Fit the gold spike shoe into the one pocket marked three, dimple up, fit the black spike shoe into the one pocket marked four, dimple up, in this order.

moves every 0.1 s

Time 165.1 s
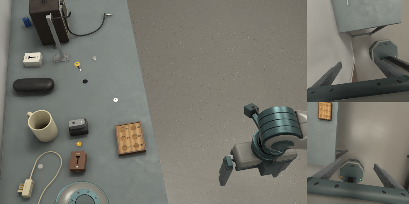C558 R559716327500600500599500517128e642663317 L427709219500600500599500517128e463667291

R501499499 L501499499
B501499502
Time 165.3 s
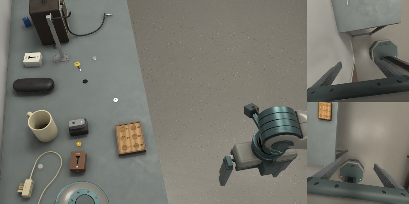C558 R559716327500600500599500517128e642663317 L427709219500600500599500517128e463667291

B505495506
B510489512
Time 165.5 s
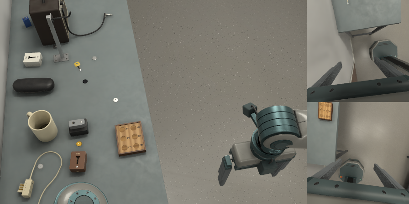C558 R558715328500600500598500518128e642663319 L428709219500600500598500518128e463667291

B516484518
B521479524
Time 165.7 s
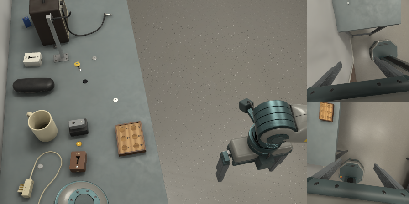C558 R557716332500600500598500520128e641663324 L430709219500600500598500520128e463667292

B526474529
B530469535
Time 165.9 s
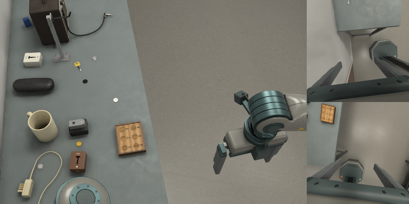C558 R555716338500600500597500525128e640663332 L433709220500600500597500525128e463667293

B535465541
B539462545
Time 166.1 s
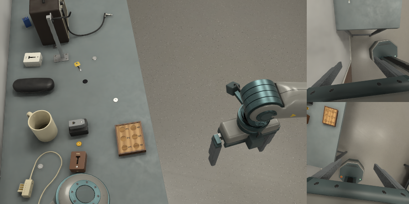C558 R552716345500600500595500530128e637663344 L438709219500600500595500530128e463667295

B543458549
B547455553
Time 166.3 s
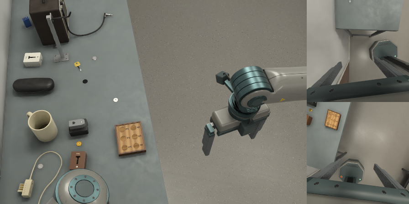C558 R548716354500600500593500537128e633663358 L443709220500600500593500537128e463667297

B550453557
B552451559
